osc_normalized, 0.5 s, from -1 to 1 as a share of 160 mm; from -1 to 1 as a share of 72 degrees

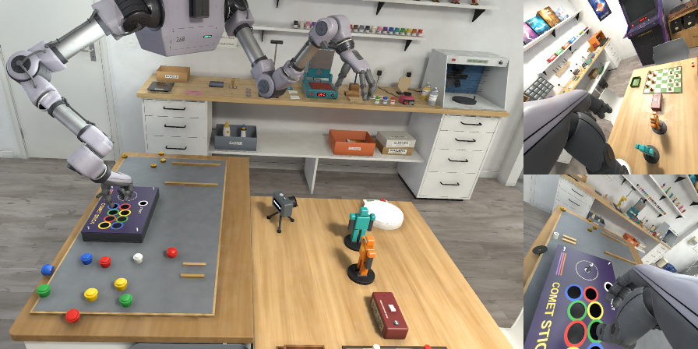R 146 -397 1000, 1 1 -100, -21 98 0, 35, tips 15 22 124, 23 71 125, 5 72 125, -11 40 67, -27 37 60. L 590 255 1362, 0 0 -100, -100 0 0, 96, tips 15 12 123, 26 -105 124, 5 -106 125, -16 -106 122, -40 -102 103. Base. Camera 1175 -915 1723, -55 68 -48, 75 66 7

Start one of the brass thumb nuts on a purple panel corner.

[0.000, 0.000, 0.000, 0.000, 0.000, 0.000, 0.27, 0.000, 0.000, 0.000, 0.000, 0.000, 0.000, 0.000, 0.000, 0.000, 0.000, 0.000, 0.000, 0.000, 0.000, 0.000, 0.000, 0.000, 0.000, 0.000, 0.000, 0.000, -1.00, 0.000, 0.000, 0.000, 0.000, 0.000, 0.000, 0.000, 0.000, 0.000, 0.000, 0.000, 0.000, 0.000, 0.000, 0.000, -0.043, 0.314, -0.104]
